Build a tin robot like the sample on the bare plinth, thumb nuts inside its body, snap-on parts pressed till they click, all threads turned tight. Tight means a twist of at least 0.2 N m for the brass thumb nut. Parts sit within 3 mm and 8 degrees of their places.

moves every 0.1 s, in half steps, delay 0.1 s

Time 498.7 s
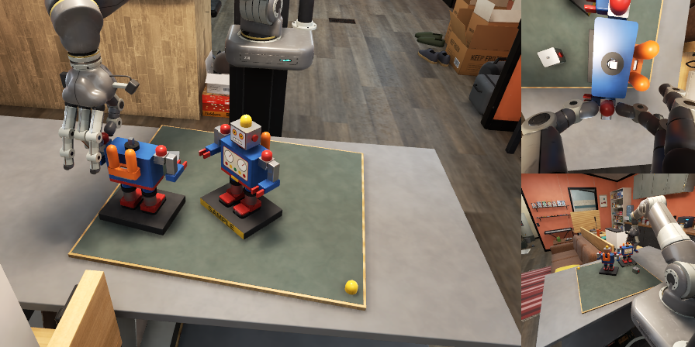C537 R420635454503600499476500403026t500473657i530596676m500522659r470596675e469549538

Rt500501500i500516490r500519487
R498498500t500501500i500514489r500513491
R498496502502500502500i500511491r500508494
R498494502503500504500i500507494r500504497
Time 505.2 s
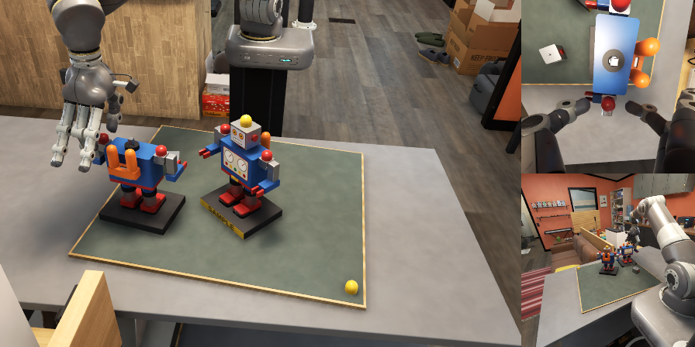C537 R419633454500600501476501403057t500459665i530621660m500539667r470622659e470548537

Ri500503497r500504496
Ri500504496r500503497
R502494500500496500500
R504484501500492500500
R507470507500478500500
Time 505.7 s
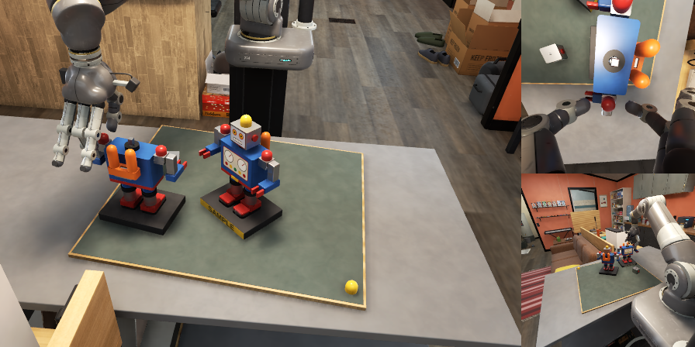C537 R420632454500600501478501402057t500459664i530621661m500539667r470621660e470548537

R514456514500460500500r500503497
R522450523500444500500
R532454531500428500500
R536476545500418500500r500503497
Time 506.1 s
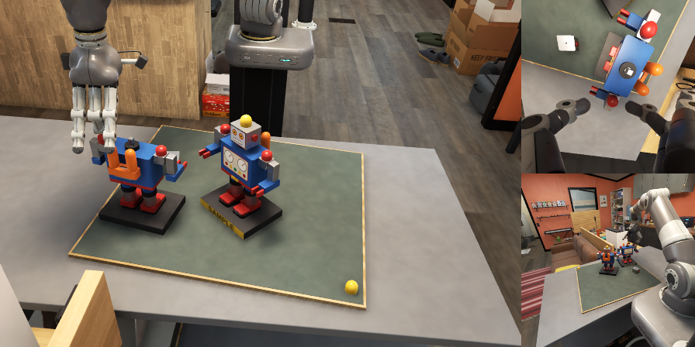C537 R424623458500600500513500401057t500459664i530621660m500539667r470620661e472541542

R540504558500416500500
R544530568502416500500
R547548575502416500500r500503497
R550558579500416500500
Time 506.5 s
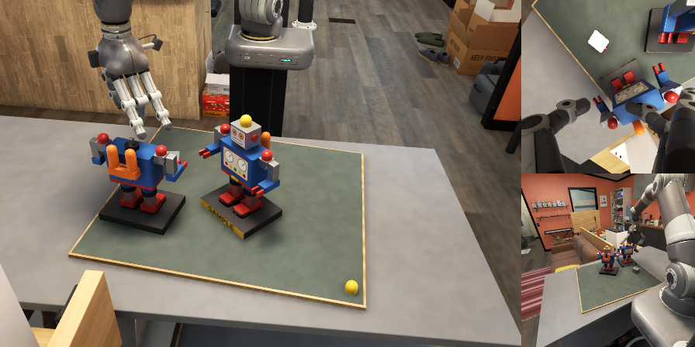C537 R433626471500600500571500429057t500459664i530621660m500539667r470619662e475528554

R550560583500416500500r500503497
R547562577502420500500r500507494
R542568568502428500500
R531578554500444500500
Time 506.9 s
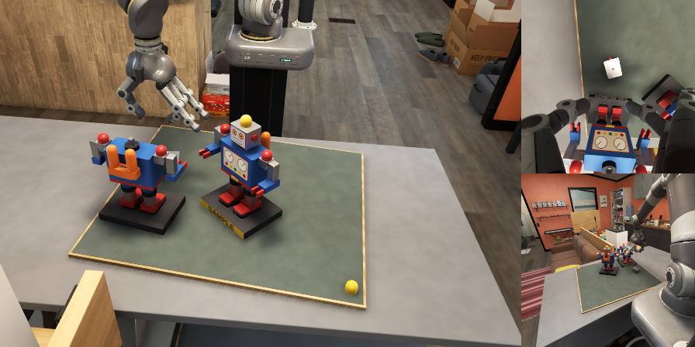C537 R444640488499600500599501485057t500459664i530621660m500539667r470620661e476520566

R520588537500464500500
R512594520502480500500
R505592507
R502574502500500498500
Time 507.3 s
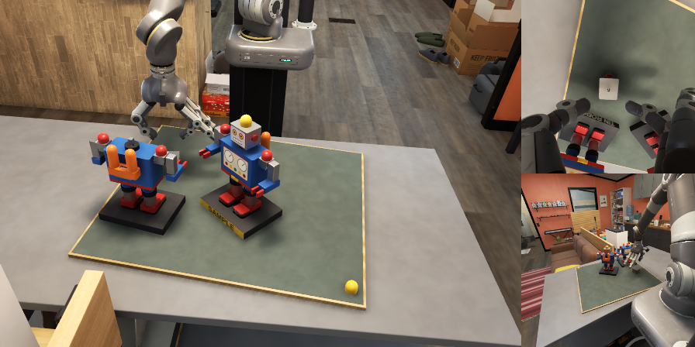C537 R448659495499600500599501511057t500459664i530621660m500539667r470625657e473522565

R500546500
R498524500
R500510500
hold
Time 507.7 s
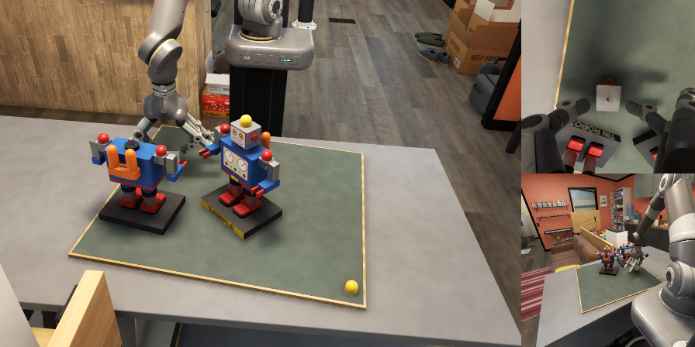C537 R448669496500600500599500510057t500459664i530621660m500539667r470625657e469527559

hold
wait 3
R500504500
R500512500
R500522500
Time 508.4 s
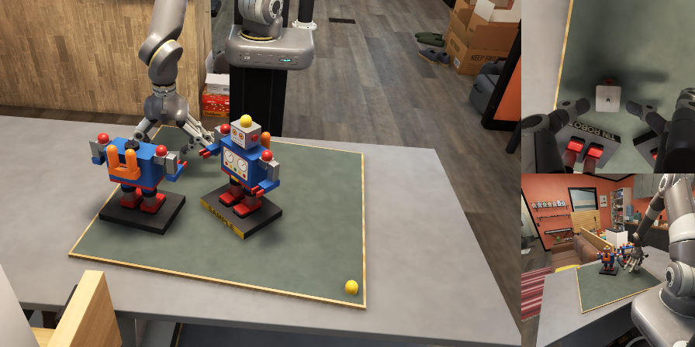C537 R448669495500600500599500510057t500459664i530621660m500539667r470625657e469527559

R500530500
R502534500
R502534500
R500530500
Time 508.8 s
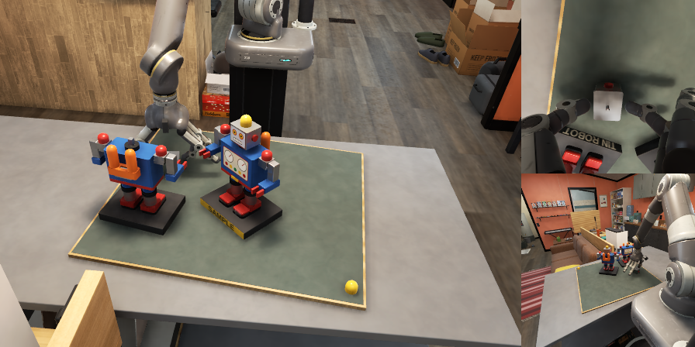C537 R448676495500600500599500510057t500459664i530621660m500539667r470625657e467530556

R500522500
R500514500
R500510500
hold
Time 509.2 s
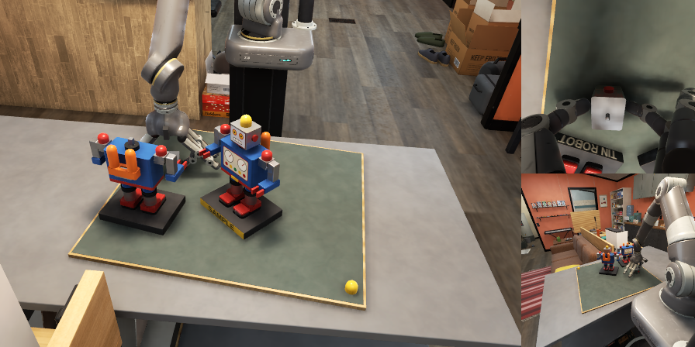C537 R448681495500600500599500510057t500459664i530621660m500539667r470625657e466533554

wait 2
Rt500502498i500504497m500496494
Rt500505494
Rt500505494m500496495
Rm500496498
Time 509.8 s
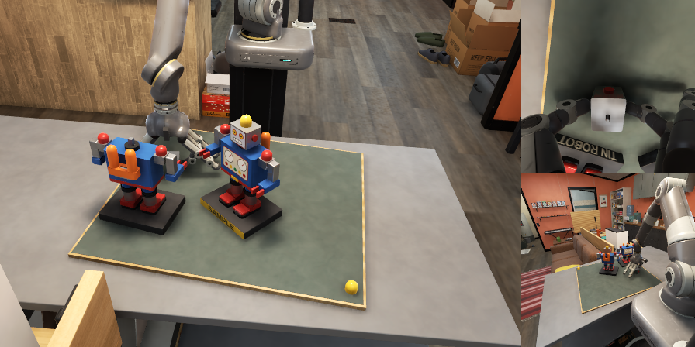C537 R448681495500600500599500510051t500461662i530623658m500535662r470625657e466534553

Rm500496499
Rt500501500
Rt500502501
Rt500499502m500500499
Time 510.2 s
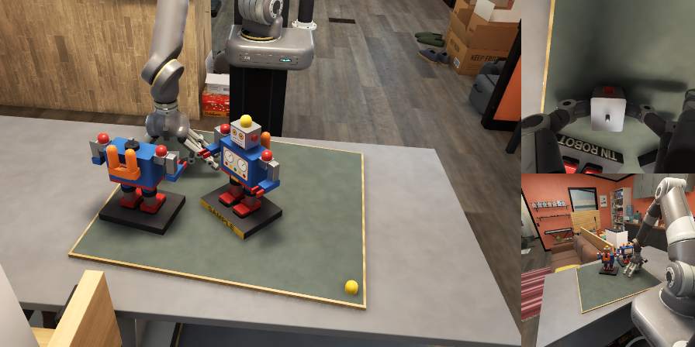C537 R448681495500600500599500510045t500464657i530625657m500532661r470625657e466534553

Rt500506499i500497503m500488495r500498502
Rt500514496i500493506m500476489r500495505
Rt500520492i500493506m500469484r500491508
Ri500492506r500491507
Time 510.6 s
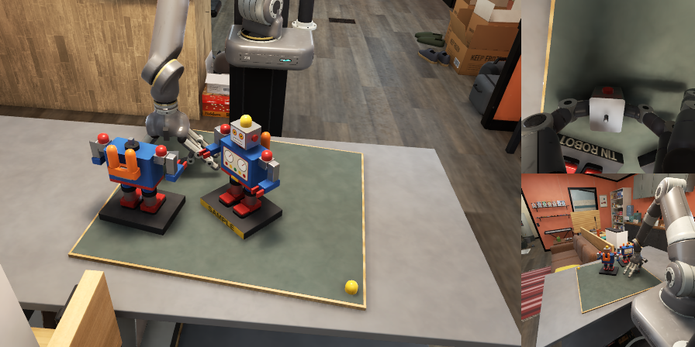C537 R448681495500600500599500510040t500465658i530622659m500529659r470623659e466534553

Rt500522489i500492506m500469484r500492506
Ri500492506m500469485r500492506
R500498500t500521490i500492505r500492505
R500486500i500492505m500468484r500492505
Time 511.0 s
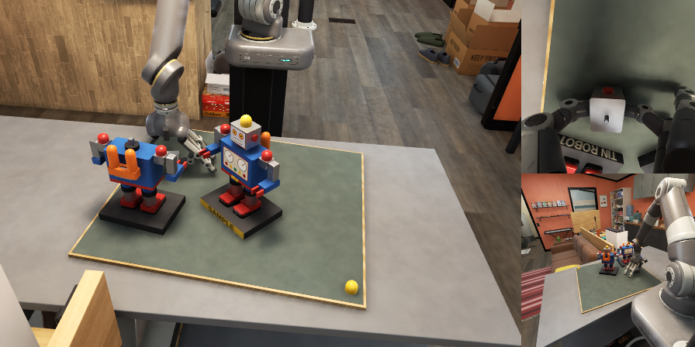C537 R448681495500600500599500510039t500467658i530613667m500529659r470613667e466534553

R500472500i500493504
R500448502i500492504r500494503
R500424500i500493504r500494503
R500404498500504500500i500494503r500494503
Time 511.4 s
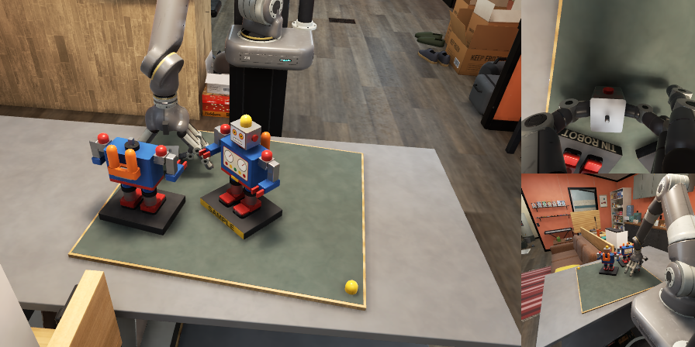C537 R448675495500600500599500510039t500467657i530603672m500529659r470604672e467530557

R497394494502512500500i500495502r500494503
R494392489502528500500
R491394481500544500500i500497501r500496502
R487396474500562500500
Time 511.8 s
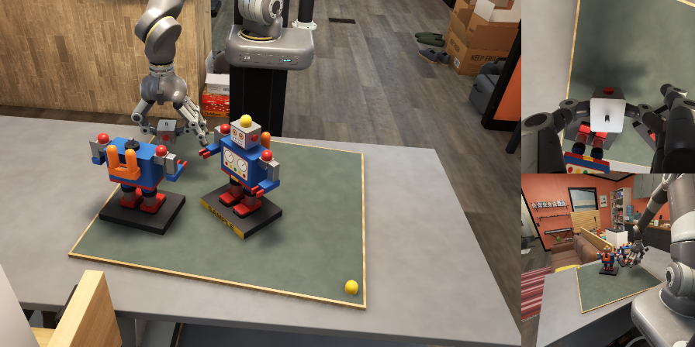C537 R447652494500600500600500499039t500467657i530596676m500529659r470597675e474520566

R487398470502574500500
R484400466502580500500
R484404464502582498500
R483414460500582498500
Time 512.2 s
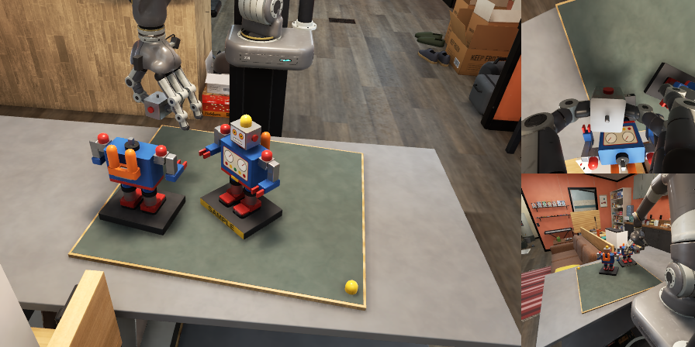C537 R444630488499600500586501448039t500467657i530595676m500529659r470595676e481516569

R484430452500580500500
R483460436502578500500
R485488419502574500500
R482516406500570500500
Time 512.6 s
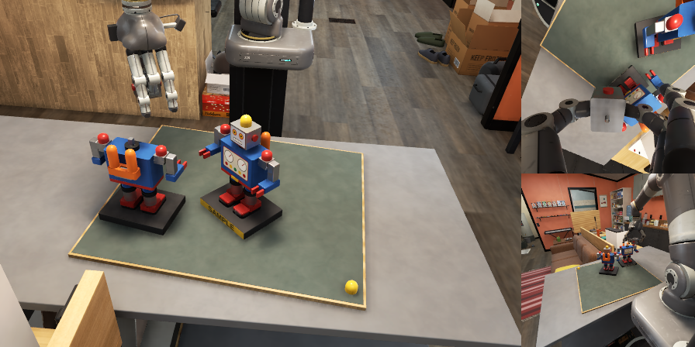C537 R441614477500600500539500408039t500467657i530595676m500529659r470595676e482519563

R483530399500568502500
R487534409500560502500
R491532424498548500500
R494524450496532501500
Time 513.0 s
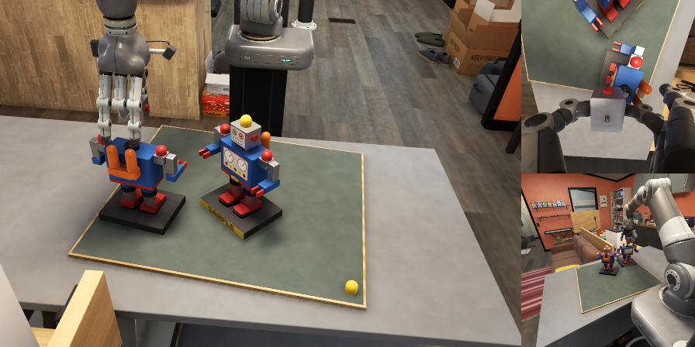C537 R437619456500600502488502401039t500467657i530595676m500529659r470595676e479535544

R493516473496518501500
R496508488498508500500
hold
hold
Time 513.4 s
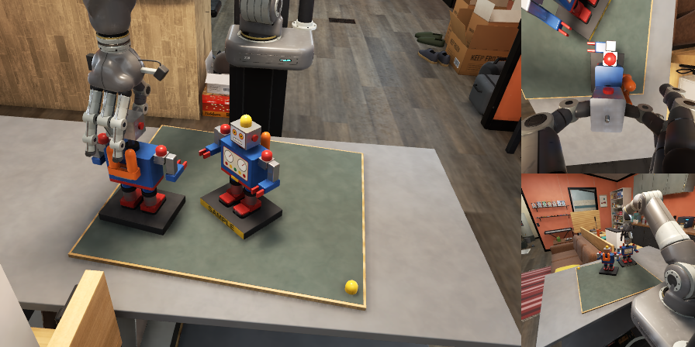C537 R436623449500600501471501404039t500467657i530595676m500529659r470595676e478543537

R500498500
Rt500520490m500468485r500499500
hold
hold
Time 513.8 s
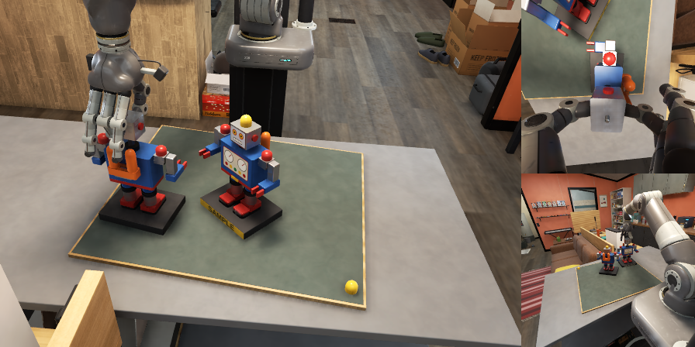C537 R436623449500600500471500404039t500467657i530595676m500529659r470595677e478543537

hold
R500502500
R500504500
R502508500
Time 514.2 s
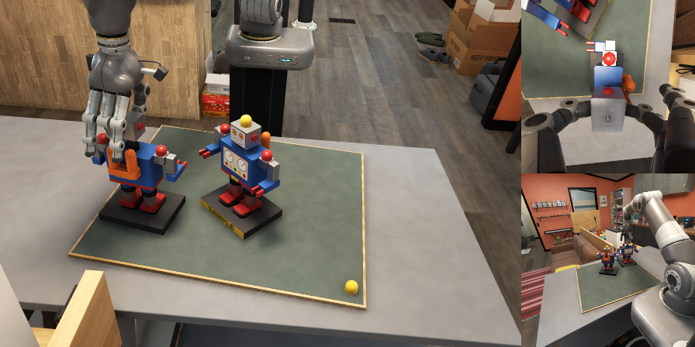C537 R436623449500600500471500404039t500467657i530595676m500529660r470594676e478543537

R502510500498498500500
R502512502
R500512502
R500512500
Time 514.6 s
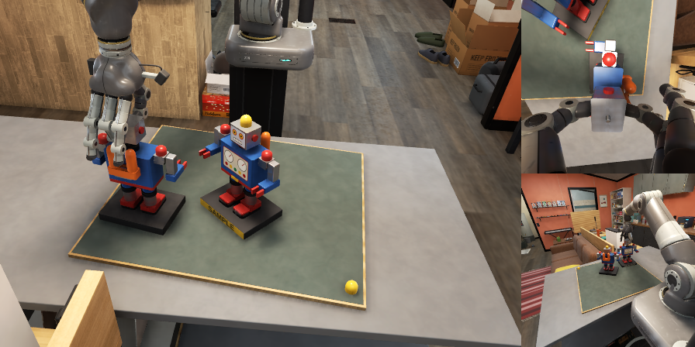C537 R436625449500600500472500404039t500467657i530595676m500529660r470594676e478543538

R500510500
R500506500
R500506500
hold
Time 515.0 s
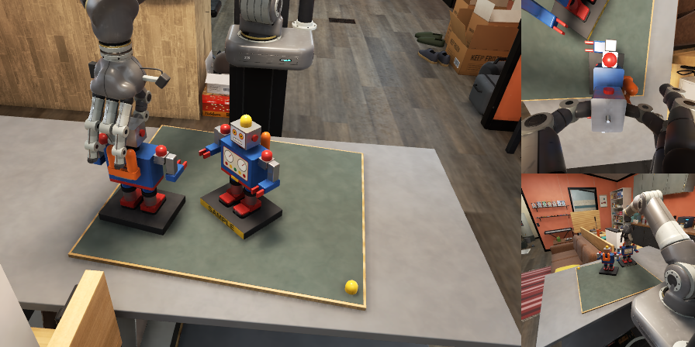C537 R436627449500600499472499404039t500467657i530595676m500529660r470594676e478543537

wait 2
R500508500
R500512500
R500516500
R500520500
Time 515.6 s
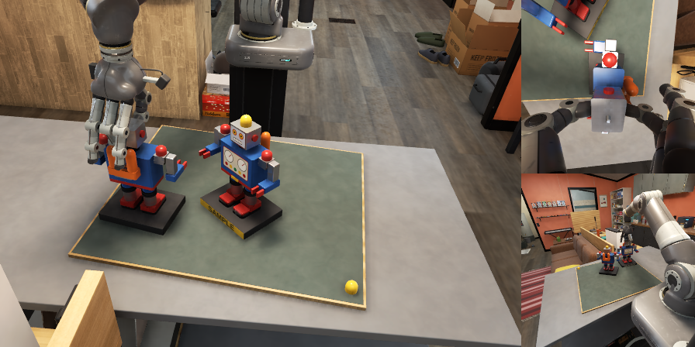C537 R436628449500600499472499404039t500467657i530595676m500529660r470594676e478543537

R500520500
R500524500
R500528500
R500532500502500500500t500519493m500467483
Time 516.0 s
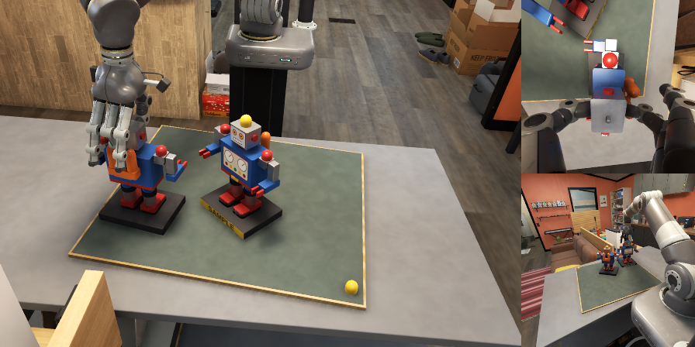C537 R436629449500600499472499404039t500467656i530595676m500529659r470594676e478543537

R500530500
R500530500
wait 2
R500524500
R500518500
